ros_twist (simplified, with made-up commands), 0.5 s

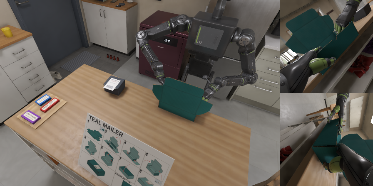R 502 -124 874, 63 5 -77, -1 100 6, 5, tips 14 42 123, 20 62 124, 4 63 124, -13 65 121, -27 76 109. L 418 97 854, 42 -20 -89, -81 35 -46, 73, tips 57 -60 110, 27 -143 97, 4 -153 102, -17 -147 94, -43 -125 82. Base. Camera 1264 99 1702, -62 -33 -71, -50 87 3

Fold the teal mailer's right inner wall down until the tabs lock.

right_twist: {linear: {x: 0.004, y: 0.000, z: 0.009}, angular: {x: 0.00, y: 0.01, z: -0.02}}
right_gripper: {position: 0.000}
right_thumb: {thumb_x: 0.002, thumb_y: 0.002, thumb_z: -0.001}
right_index: {index_x: 0.000, index_y: 0.000, index_z: 0.000}
right_middle: {middle_x: 0.000, middle_y: 0.000, middle_z: 0.000}
right_ring: {ring_x: 0.000, ring_y: 0.000, ring_z: 0.000}
right_little: {little_x: 0.000, little_y: 0.000, little_z: 0.000}
left_twist: {linear: {x: 0.004, y: 0.004, z: 0.003}, angular: {x: -0.02, y: -0.02, z: 0.02}}
left_gripper: {position: 0.073}
left_thumb: {thumb_x: 0.000, thumb_y: 0.000, thumb_z: 0.000}
left_index: {index_x: 0.000, index_y: 0.000, index_z: 0.000}
left_middle: {middle_x: 0.000, middle_y: 0.000, middle_z: 0.000}
left_ring: {ring_x: -0.005, ring_y: 0.005, ring_z: 0.003}
left_little: {little_x: 0.007, little_y: 0.005, little_z: 0.010}
cmd_vel: {linear: {x: 0.000, y: 0.000}, angular: {z: 0.000}}
